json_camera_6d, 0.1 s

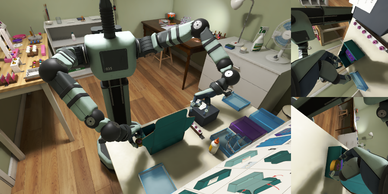R -32 200 698, 40 78 48, 30 -61 73, 23, tips 12 13 104, 12 60 105, 5 37 57, -8 34 51. L 241 68 707, -29 95 -9, 81 20 -55, 31, tips 13 -9 104, 13 -69 105, 5 -37 62, -8 -34 55. Base. Camera 670, 0 -77 -63
{"right": {"position": [-0.032, 0.200, 0.698], "rotation": [-0.863, 0.150, 0.482, 0.302, -0.612, 0.731], "gripper": 0.023, "thumb": [0.012, 0.013, 0.104], "index": [0.012, 0.060, 0.105], "middle": [0.005, 0.037, 0.057], "ring": [-0.008, 0.034, 0.051]}, "left": {"position": [0.241, 0.068, 0.707], "rotation": [0.505, 0.232, 0.831, 0.813, 0.196, -0.549], "gripper": 0.031, "thumb": [0.013, -0.009, 0.104], "index": [0.013, -0.069, 0.105], "middle": [0.005, -0.037, 0.062], "ring": [-0.008, -0.034, 0.055]}, "base": [0.000, 0.000, 0.000]}

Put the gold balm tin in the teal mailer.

{"right": {"position": [-0.013, 0.169, 0.693], "rotation": [-0.802, 0.057, 0.594, 0.463, -0.570, 0.679], "gripper": 0.008, "thumb": [0.012, 0.020, 0.103], "index": [0.013, 0.053, 0.104], "middle": [0.005, 0.037, 0.056], "ring": [-0.008, 0.035, 0.049]}, "left": {"position": [0.242, 0.068, 0.707], "rotation": [0.505, 0.231, 0.831, 0.813, 0.196, -0.548], "gripper": 0.031, "thumb": [0.013, -0.009, 0.104], "index": [0.013, -0.069, 0.105], "middle": [0.005, -0.037, 0.062], "ring": [-0.008, -0.034, 0.055]}, "base": [0.000, 0.000, 0.000]}
